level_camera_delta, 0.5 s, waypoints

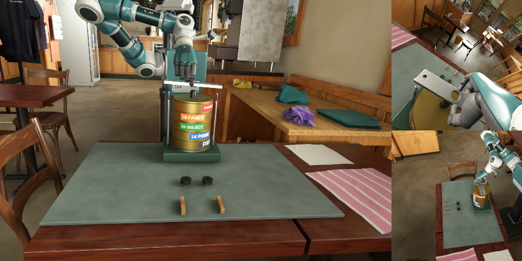R -10 138 870, 6 100 1, 10 0 -99, 20, tips 17 22 107, 17 71 107, 6 45 63, -10 42 56, -22 42 51. Base. Camera 412, 2 33 95, 100 -6 0

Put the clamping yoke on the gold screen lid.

R503519515501499495485t501507497i501492497m500500500r499500501l500500500
